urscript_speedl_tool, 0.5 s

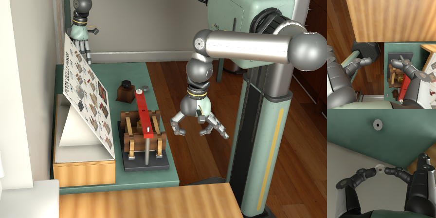R -330 922 1784, -17 98 -13, 64 1 -77, 17, tips 0 -21 129, 23 87 141, 0 14 131, -23 87 141. L 141 855 1167, 0 100 0, -100 0 -7, 41, tips 0 30 129, 23 -102 129, 0 -29 131, -23 -100 131. Base. Camera 1078, 3 55 84, 100 -6 0

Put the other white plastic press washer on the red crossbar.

speedl(in_tool([0.048, 0.233, -0.051, -0.09, 0.06, -0.49]), a=5) # right
rq_move(250) # right
set_thumb([0.000, 0.000, 0.000]) # right
set_index([0.000, 0.000, 0.000]) # right
set_middle([0.000, 0.000, 0.000]) # right
set_ring([0.000, 0.000, 0.000]) # right
speedl(in_tool([0.000, 0.000, 0.000, 0.00, 0.00, 0.00]), a=5) # left
rq_move(171) # left
set_thumb([0.000, 0.000, 0.000]) # left
set_index([0.000, 0.000, 0.000]) # left
set_middle([0.000, 0.000, 0.000]) # left
set_ring([0.000, 0.000, 0.000]) # left
set_base([0.000, 0.000, 0.000])
